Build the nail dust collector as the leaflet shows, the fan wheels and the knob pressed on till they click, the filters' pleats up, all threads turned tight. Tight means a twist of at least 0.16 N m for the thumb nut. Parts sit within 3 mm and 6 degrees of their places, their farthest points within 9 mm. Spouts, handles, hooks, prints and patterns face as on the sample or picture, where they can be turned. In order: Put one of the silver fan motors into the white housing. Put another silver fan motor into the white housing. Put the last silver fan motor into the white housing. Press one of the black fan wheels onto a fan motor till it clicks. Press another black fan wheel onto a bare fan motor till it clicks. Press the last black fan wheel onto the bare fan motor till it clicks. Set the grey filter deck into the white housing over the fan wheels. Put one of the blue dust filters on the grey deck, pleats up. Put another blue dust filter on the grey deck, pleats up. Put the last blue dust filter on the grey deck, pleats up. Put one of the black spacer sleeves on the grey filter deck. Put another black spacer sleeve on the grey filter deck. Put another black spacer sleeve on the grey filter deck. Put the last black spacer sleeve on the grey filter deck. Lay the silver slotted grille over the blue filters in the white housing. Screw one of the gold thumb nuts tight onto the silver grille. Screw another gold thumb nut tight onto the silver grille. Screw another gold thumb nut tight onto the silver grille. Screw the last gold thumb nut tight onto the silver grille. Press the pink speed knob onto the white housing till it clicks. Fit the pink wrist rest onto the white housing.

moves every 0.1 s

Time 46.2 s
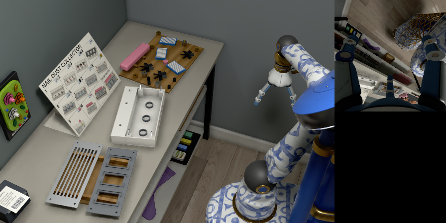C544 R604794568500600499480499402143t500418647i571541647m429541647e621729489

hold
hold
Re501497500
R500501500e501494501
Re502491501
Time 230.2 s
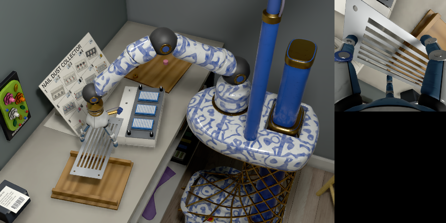C544 R436835559502600509481509402143t500417646i570537646m432537646e497725566

R547495545500499499500
R548495545500498499500
R547496545
R547496545500498498500
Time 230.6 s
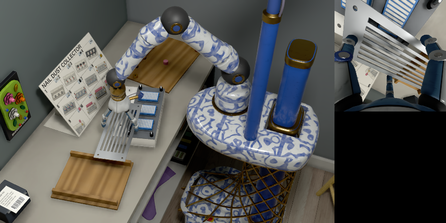C544 R453833576502600509483509402143t500417646i570537646m432537647e507711576

R547496545
R547495545500499499500
R547496545500499499500
R545497542500499499500
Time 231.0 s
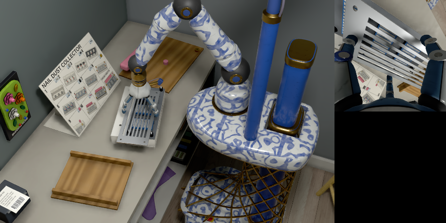C544 R475832597502600509486509401143t500417646i570537646m432537647e518702586

R541498540500499499500
R535499534500499499500
R529501528500499499500
R521505520
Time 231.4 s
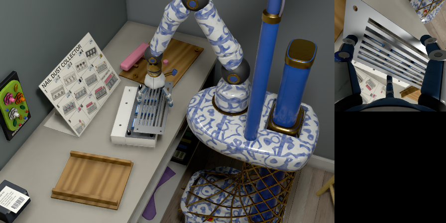C544 R487832610502600509487509401143t500417646i570537646m432537647e525698593

R514506513
R506504507
R502501502
hold
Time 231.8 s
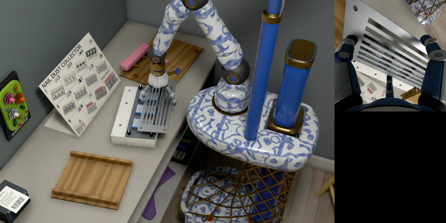C544 R491834613503600509487509401143t500416646i570537646m432537647e525699595

hold
hold
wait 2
R490499502
R480500504499500500500e489506501
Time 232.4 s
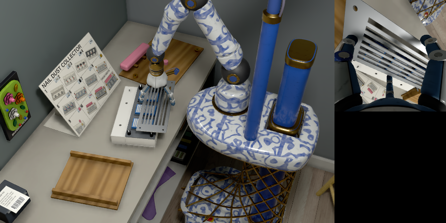C544 R488834614503600509487509401143t500416646i570537646m432537647e524699595

R473501505498500500500e486509503
R472501505e486509506
R479503505499500501500e488509507
R486505503e491508506
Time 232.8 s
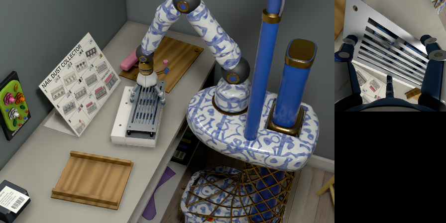C544 R478836616503600507487508401143t500416646i570537646m432537647e518703596

R493505500
R499503500
R501502500
R501502500499500500500
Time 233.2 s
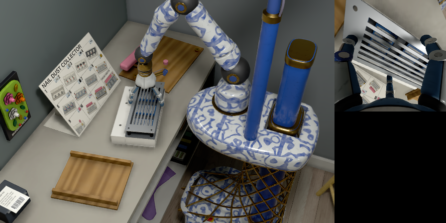C544 R477837616503600508488508401143t500416646i570537646m432537647e516705597

R500502500
R500502500
R500502500
R500503500
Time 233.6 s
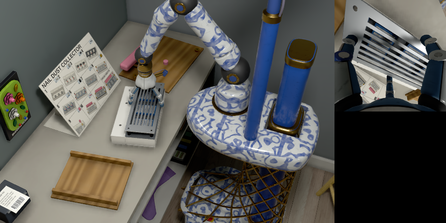C544 R477839616502600507488507401143t500416646i570537646m432537646e515705598

R500504500
R500505500
R501507500t500502501
R500505500
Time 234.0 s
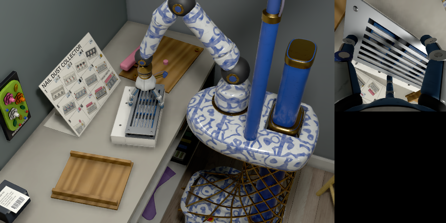C544 R477841616503600507488507401143t500417646i570537646m432537646e514707598

R500502500t500502501
hold
R500500500
hold
hold
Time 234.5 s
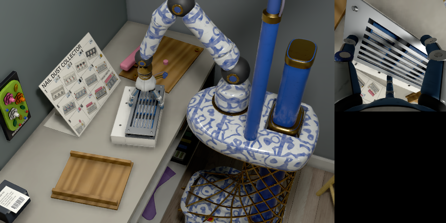C544 R477842615502600507488507401143t500417646i570537646m432537646e513707598

hold
Rt500492496i507504497m493504498
Rt500479488i513508494m490506496
Rt500475484i516510491m488507495
R500500500t500490494i510507495m491506496
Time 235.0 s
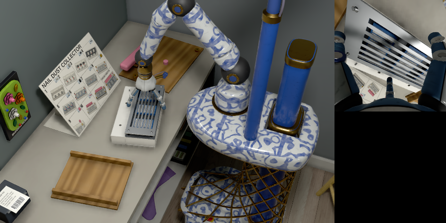C544 R477842615503600507488507401143t500396634i582545640m421543643e513707598

Rt500503502i500502500m498503499
Rt500508506i495499503m502500501
Rt500506504m504499502
Ri497499502
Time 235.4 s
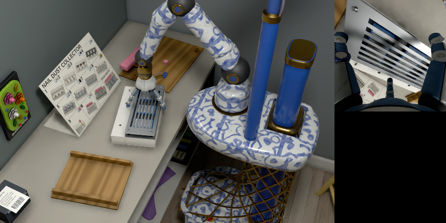C544 R477842615503600507488507401143t500404639i579546642m422544643e513707598

hold
hold
R500490500t500520507i487493504m512494503
R500481503t500525507i482490504m516491503
R496478518500501500500t500522505i484491503m515492502
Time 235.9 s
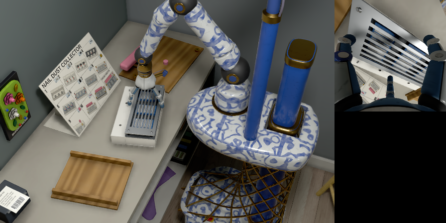C544 R477838616503600507488507401143t500420645i569540646m432539646e516705598

R490480534499502500500t500511501i487493501m512493500
R486487547499503500500t500505500i489493500m511494500
R486493553499504501500i489493500m511494500
R485497555499504501500t500503500i489494500m511493500
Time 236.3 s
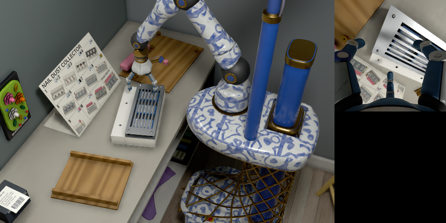C544 R472832633502600505483505402112t500432646i554531646m447531646e518706608

R484498555499504501500t500504500i489494500m511494500
R484501555499504501500t500508500i489494500m511494500
R485504555499504501500t500510500i489494500m511494500
R485509553499504501500t500512500i489494500m511494500
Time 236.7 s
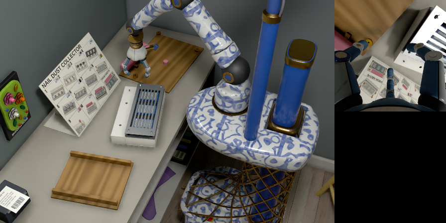C544 R465832654502600502478503402091t500438646i543525646m458525646e515715621

R486515548499504501500t500511500i490494500m510494500e487533526
R489522537500504501500t500510500i490494500m510494500
R492527526500503501500t500509500i490494500m510494500
R495525514t500512500i490494500m509494500
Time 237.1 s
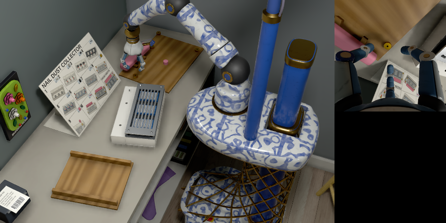C544 R460841673501600500472500404061t500452647i529517646m471517646e510729631

R498520506500501501500t500512500i496498500m504498500
R499511501t500512500i496498500m504498500
Rt500512500m502499500
R500501499t500502499i496498499m504498499
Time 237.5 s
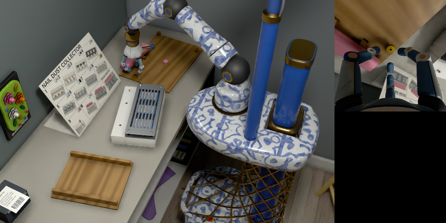C544 R459846674500600499472500404042t500467647i523514646m477514646e509734633

Rt500512496i483490493m517490493
Rt500504500i500499500m500500501
R500499500t500502501m496502501
Ri506503502m494503502
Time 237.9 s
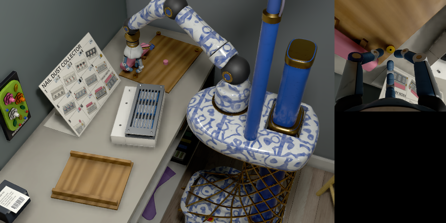C544 R459846674500600500472500404030t500474646i518510645m482511646e509733633

Rt500500501i504503502m496502501
R500501500
R500506500
R500512499t500501500
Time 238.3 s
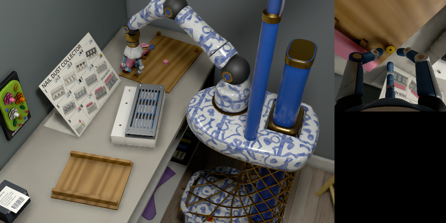C544 R459847674500600500472500404036t500474647i522513647m478513646e508734633

R499515499
R499515499
R500514500
R500511500
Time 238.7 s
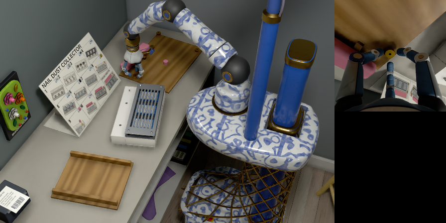C544 R459853674500600500472500404036t500474647i522513647m478513646e507738634

R501508500
R500505500
R500502500
hold
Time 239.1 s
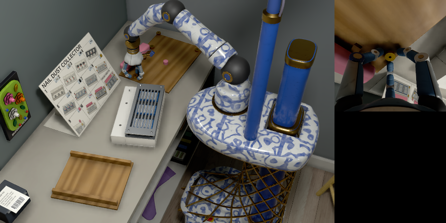C544 R459856674500600500471500404036t500474647i522513647m478513646e506740635

hold
Rt500503500i497498500m502499500
Rt500509500i492495500m507496500
Rt500508500i494496499m506497500
Rt500504498i494496497m506497498
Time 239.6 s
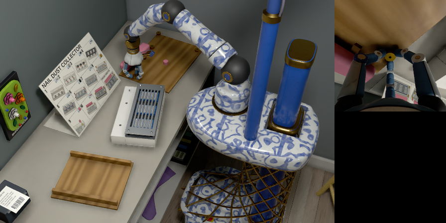C544 R459856674500600500471500404023t500481647i517510647m483510647e506740635

Rt500508496i489493494m511494495
Rt500509496i488493494m511493494
R500498500t500508497i489494495m510494495
R500491500500499500500
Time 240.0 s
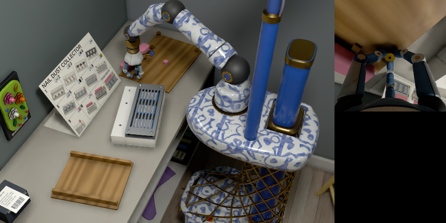C544 R459856674500600500472500404020t500482646i515509646m485509646e506740635

R500482498500497500500
R498474488500492500500
R495469476500486500500
R490471461500481500500
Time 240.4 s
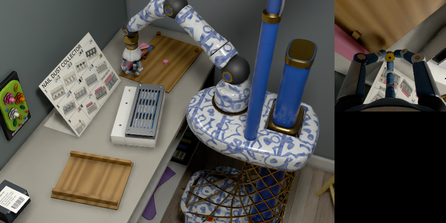C544 R458846669500600500483500401020t500482646i515509646m485509646e509731631

R487477449500477500500
R486485442500474499500i491494496
R486490440500473499500t500509496i490493495m510494495
R487492439500472499500t500508497m509494496
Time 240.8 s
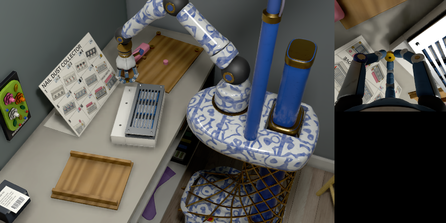C544 R452838643500600501524501403020t500482646i515509646m485509646e509722621

R490493438499471499500i490494495e497486475
R494493438499470500500
R497493438499470500500
R502493438500471500500
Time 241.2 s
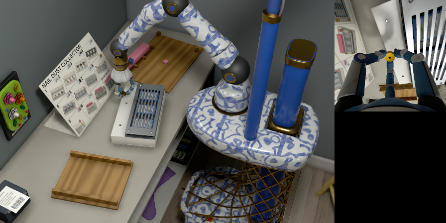C544 R450836620500600500559500419020t500482646i515509646m484509646e508716611

R505493438500471500500t500509496i490493495m510494495
R508493438500472499500t500508496i491494495
R511493440499473499500
R512493443499475499500
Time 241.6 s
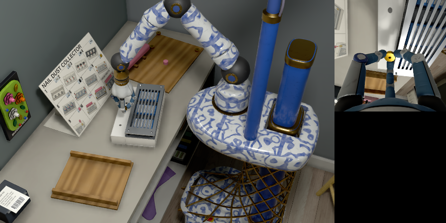C544 R454833591500600500589500454020t500482646i515509646m484509646e510711601

R512493448500478500500i490493495
R510495455500482500500i491494496
R508496462499486500500
R507497472499490499500
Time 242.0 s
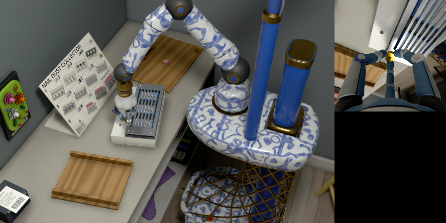C544 R459830573500600500597500478020t500482646i516509646m485509646e511708594

R505497480499493500500
R502498490500496500500
hold
R500500500
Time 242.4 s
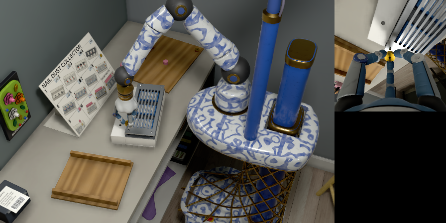C544 R460830569500600500599500483020t500482646i516509646m485509646e511707592

hold
hold
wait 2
R500506500
R501511500
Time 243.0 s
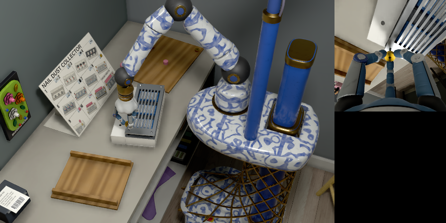C544 R460832569500600500598500483020t500482646i516509646m485509646e510708592

R501513500
R500511500
R500509500e496504496
R500506500e497503496
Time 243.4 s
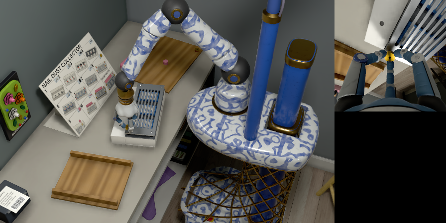C544 R460836569500600500598500483020t500482646i516509646m485509646e508710591

R500504500e498502498
R500503500
R500502500
R500502500
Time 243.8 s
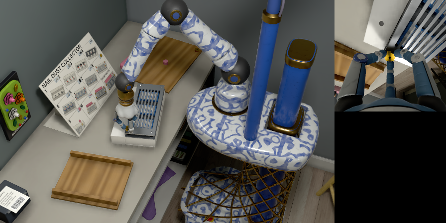C544 R460837569500600500598500483020t500482646i516509646m485509646e507711591

R500502500
R500502500
Ri490493495m509493495
hold
hold
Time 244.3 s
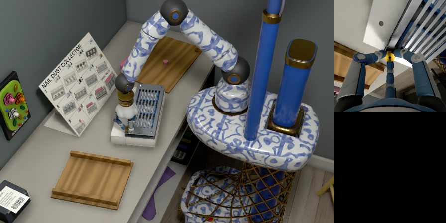C544 R460838569500600500598500483020t500482646i516508646m485509646e506712590

R500500500499525500500
R500500500499549500500
R500500500499559500500m510493495
R500500500499560501500t500510496i488492494m511492494
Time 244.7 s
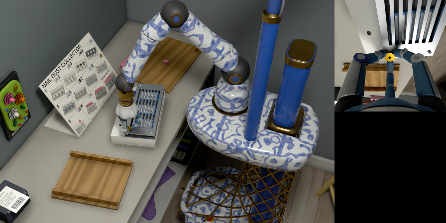C544 R460838569500600500566500425020t500482646i516508646m485508646e507711586

R500500500499560501500t500511495i487492492m513491492
R499500500499560500500t500512495i486491492m514491492e502499477
R499500500499560500500
R499500501499560500500
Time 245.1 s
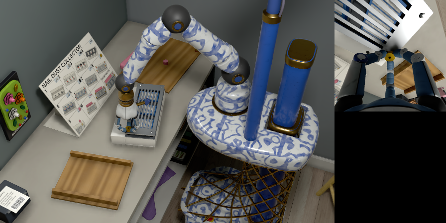C544 R460838569500600500484500401020t500482646i515508646m485509646e508710577

R500500501499560500500
R500500501499560500500
R500500501499560500500
R500500501499560500500
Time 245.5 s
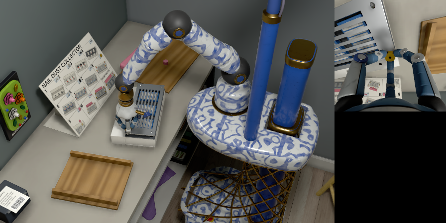C544 R460839569500600499414500450020t500482646i516508646m486509646e509710569

R500500501499560500500i485491492m512489492
R500500501500560500500e503504477
R500500501500560500500
R501500501499560501500
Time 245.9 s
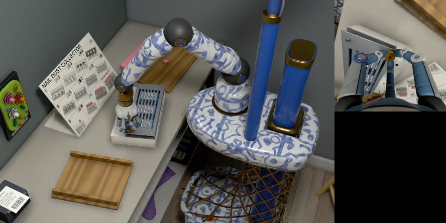C544 R459839569500600500403500524020t500482646i516508646m485509645e510712561

R501500502499559501500
R501500502499559500500
R501500501500560500500e503509476
R501500501500560500500
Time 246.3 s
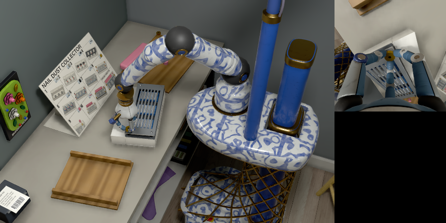C544 R459839569500600500467500594020t500482646i516508646m486508645e511715552

R502500501500560501500
R502500501499560501500
R502500501499560500500
R502500500500556500500e503513478
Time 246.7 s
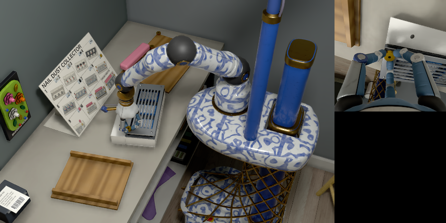C544 R460839569500600499551501586020t500481646i515507646m485507645e512718544

R501500500500536500500
Ri486493492m512491493
Rt501511495i488494494m509492495
Rt501509496i491496495m507494496
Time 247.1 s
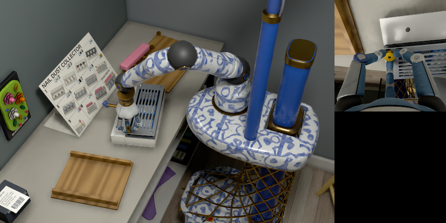C544 R460839569500600499568501573020t500481646i515508646m485507645e513721541

R501500500500504500500t500507497i492496496m506495497
R501500500500525500500t500502499i497498499m502498499
R501500500500547500500t500499500i500499500m500500499
R501500500500558500500t500499500i501501500m499501500
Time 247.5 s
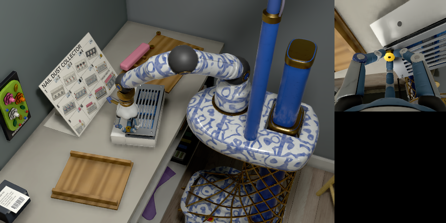C544 R460839569500600500589500545022t500480647i516508647m484508646e514723538

R501500500499553500500t500499500i501501500m499501500e502515483
R501500500500512500500t500498500i502502500m498501500
R500500501501467500500t500496500i505503500m495502500
R499500501501443499500t500495500i505504500m495503501
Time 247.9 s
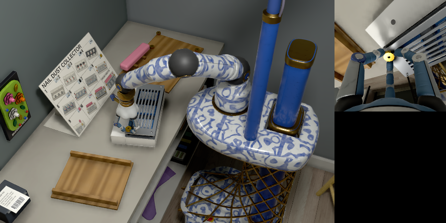C544 R460839569500600500596500527027t500477647i518509647m482509646e514724535

R499500500500438499500t500497500
R499500500500438500500t500499500m498502501e497487518
R500499501501439500500
R500499500501439500500
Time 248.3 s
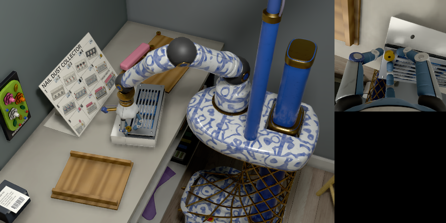C544 R460839569500600500529500596035t500474647i522512647m478512647e513719543

R499500500501439499500
R499500500501439499500
R499499500500439500500
R500499500500439500500e498492520
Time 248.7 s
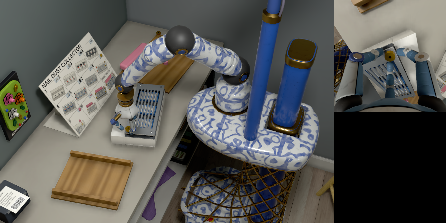C544 R460839569500600500443500582035t500474647i522512647m478512647e511714553

R500500500501439499500
R500500499501439499500
R500500500501439499500
R500499501500439500500
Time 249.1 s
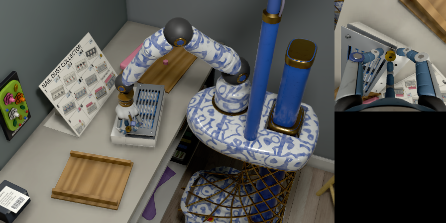C544 R460839569500600500400500506035t500474647i522512647m478512647e510712561

R500499499500439500500
R500500500501439500500
R500500500501439499500
R500500500501439499500e497499517
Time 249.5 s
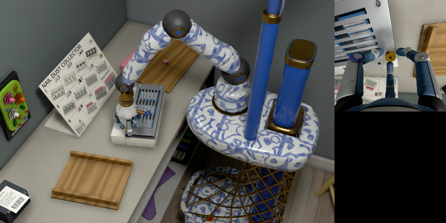C544 R460839569500600500425500434035t500474647i522512647m478512647e509710570

R500500500501439500500
R501500500501439500500
R501500500501439499500
R500500500501439499500
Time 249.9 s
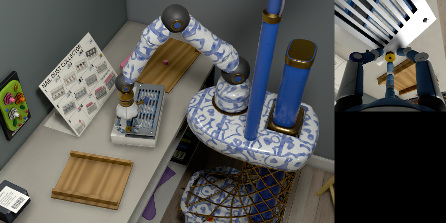C544 R460839569500600500516500401035t500474647i522512647m478512647e508710578

R500500500501439500500
R500500500501439500500e498502518
R500500500501444500500
R500500500500464500500
